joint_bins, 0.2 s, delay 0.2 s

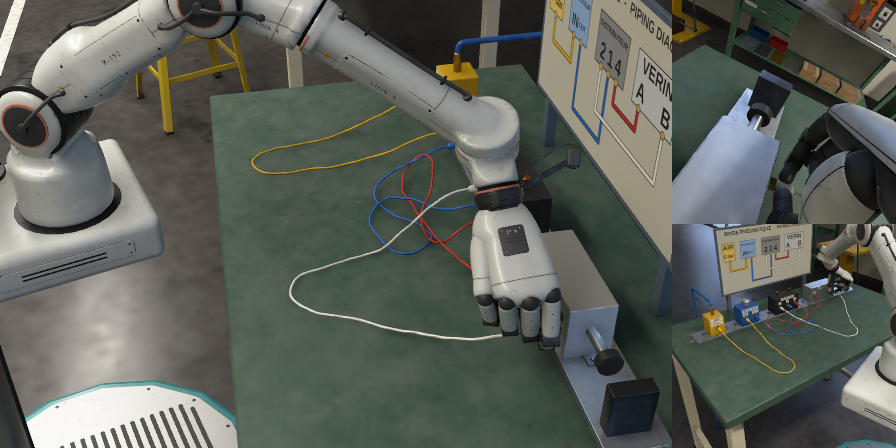R joints 39 50 72 -61 56 90, 589 -562 891, 15 -6 -99, -37 -93 0, 0, tips 25 52 154, 27 79 156, 9 64 89, -15 61 79, -31 60 72. Torso joints 538. Base. Camera -40 -1322 1778, 32 75 -58, 91 -42 -4

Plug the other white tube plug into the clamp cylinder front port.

128 128 128 128 128 128 0 128 128 128 128 128 128 128 128 128 128 128 128 128 128 128 128 128 128 128
